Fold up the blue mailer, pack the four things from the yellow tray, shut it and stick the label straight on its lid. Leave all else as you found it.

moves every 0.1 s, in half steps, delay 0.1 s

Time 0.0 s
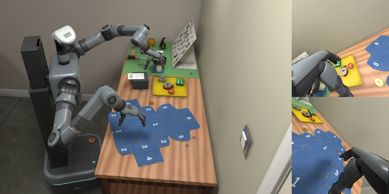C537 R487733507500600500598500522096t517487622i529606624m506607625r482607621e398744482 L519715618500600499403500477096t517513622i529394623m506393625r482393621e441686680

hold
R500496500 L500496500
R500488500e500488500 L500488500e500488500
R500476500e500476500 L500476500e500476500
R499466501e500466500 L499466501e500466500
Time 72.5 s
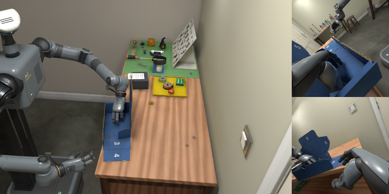C537 R431759473524538589597482482057t517510624i527583625m506584625r487540567e310726443 L463767552502600499510501600063t517493624i527414625m506414625r487459566e405709636

R554458498469488501500e558448436
R545478521473490500500 Lt507499501
R537498548477490501500
R531514566480492502500
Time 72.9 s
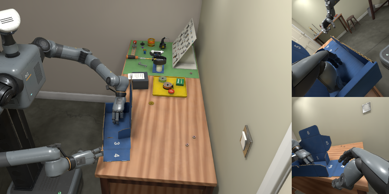C537 R442750472515558580598480496057t517510624i527583625m506584625r487540567e323715428 L463767552502600499510501600063t517493624i527414625m506414625r487459566e405709636

R530518570479492500500
R527516570479492500500
R528516571480492502500
R530516570482492500500 Lt507499500
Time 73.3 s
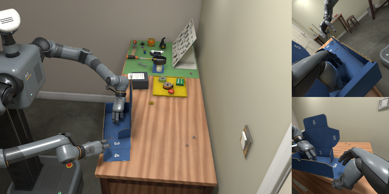C537 R447754486510570570598481506057t517510624i527583625m506584625r487540567e335711424 L463767552502600499510501600062t517493624i527414625m506414625r487459566e405709636

R530516570480492499500
R524514554483494499500
R513508526
Lt506499501
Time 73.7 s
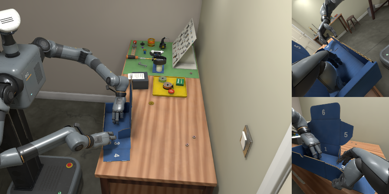C537 R453757500506579561597482514057t517510624i527583625m506584625r487540567e345720429 L463767552502600499510501600062t517493624i527414625m506414625r487459566e405709636

hold
hold
hold
hold
R501500501
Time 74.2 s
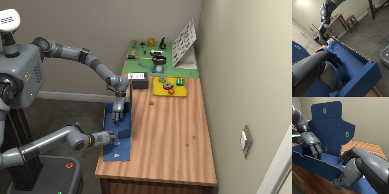C537 R453757500506580560597482514057t517510624i527583625m506584625r487540567e345721430 L463767552501600499510501600062t517493624i527414625m506414625r487459566e405709636

hold
hold
hold
R529502506497500505500
R555500510494500508500
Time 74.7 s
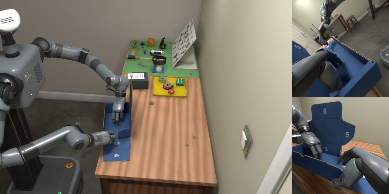C537 R453757500506580560598483514057t517510624i527583625m506584625r487540567e348721430 L463767552502600499510501600063t517493624i527414625m506414625r487459566e405709636

R563500514492500509500
R557500519492498509500
R544496538489492512500
R531496556486486515500t500503500 Lt507498500
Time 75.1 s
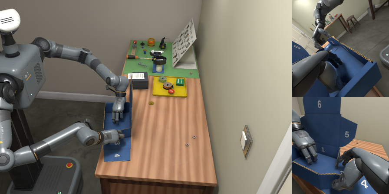C537 R464757503500583556598490515060t517507624i527583625m506584625r487540567e359722433 L463767552501600499510501600063t517493624i527414625m506414625r487459566e405709636

R515498562484482515500t501504500
R499500559484480515500t503504500 Lt506497500
R487500557482478513500 Lt505496501
R480502553484478512500t504503500i500501500 Lt505496501
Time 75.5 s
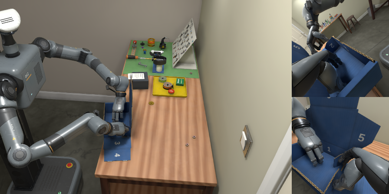C537 R466757515484588546596503528057t515510623i527583625m506584625r487540567e374721438 L463767552501600499510501600064t518494623i527414625m506414625r487459566e405709636

R482504543488484511500
R488504532493490507500t503500500
R499504514499500501500 Lt505495501
R507504499505510493500t502498500
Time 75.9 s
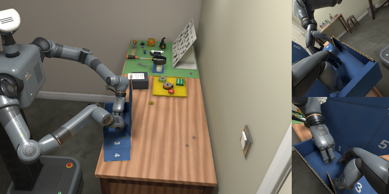C537 R462757523473590534591512539054t517513623i527584625m506583625r487540567e382719442 L463767552501600499510501600064t518494623i527414625m506414625r487459566e405709636

R516506491511520488500
R522508489514528482500t500498501 Lt504495501
R523506490515530481500t499497501
R523506490515530481500
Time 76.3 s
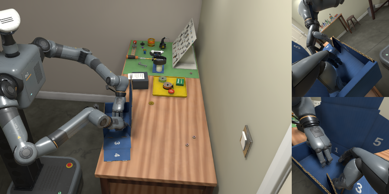C537 R465757522489589545597499524056t518511624i527584625m506583625r487540567e373725442 L463767553501600499509501600063t517493624i527414625m506414625r487459566e405709636

R523508490514530480500m500501500
R525508492513528481500
R517506495509518489500t499502500i500498500m500498500r500500499
R510502496504508496500t500508499i500495500m500496499r500500497
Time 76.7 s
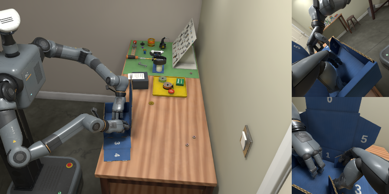C537 R470758520512584554599484503058t518509624i527583625m506583625r487540567e364733447 L463767553501600499509501600063t517493624i527414625m506414625r487459566e405709636

R494492490503498503500t500514499i499493500m500494499
R478478482498492510500i500496500r500500497
R474464477493490514500t500504499i500500499m500499500r500500497 Lt504494500
R479456479488490516500t500497500i500503500m500503501r500500497
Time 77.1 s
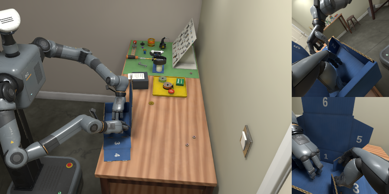C537 R468755518510583555599486504040t517521623i526577625m506577624r487540564e363731443 L463767553501600499509501600063t517493624i527414625m506414625r487459566e405709636

R488454484483492517500t500493500i500504500r500500497
R494456487482494516500t500493501i500501501m500501501r500500505
R498472491487496509500t500490500i500504500m500504500
Rt500493500
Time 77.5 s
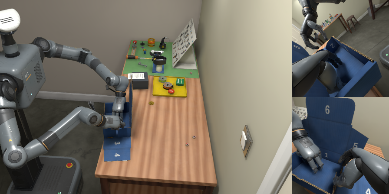C537 R463745513497589545599498510047t517516623i527580625m506580625r487540562e369722436 L463767553501600499509501600063t517493623i527414625m506414625r487459566e405709636

Lt504494501
hold
hold
R504502502
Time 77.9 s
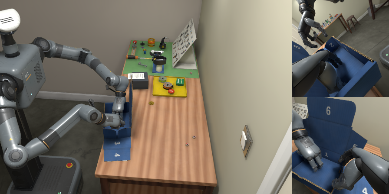C537 R463744513496590543599500511057t517510623i527583625m506584624r487540567e370720436 L463767553501600499509501600063t517493623i527414625m506414625r487459566e405709636

hold
Re498514510
R504502502e491538529
Re489552545 Lt504494502
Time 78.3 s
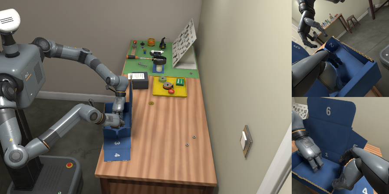C537 R463744513496590543599500511057t517510623i527583625m506584624r487540567e370722436 L463767553501600499509501600063t517493623i527414625m506414625r487459566e405709636

Re488554553
R507502502e489550557
R507502502e491548562
Re491542562 Lt505493500
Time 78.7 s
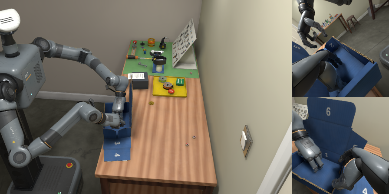C537 R463743513496590544599500511057t517510623i527583625m506584624r487540567e367733447 L463767552501600499509501600063t517493625i527414625m506414625r487459566e405709636

Re493526541
hold
hold
Lt504494500
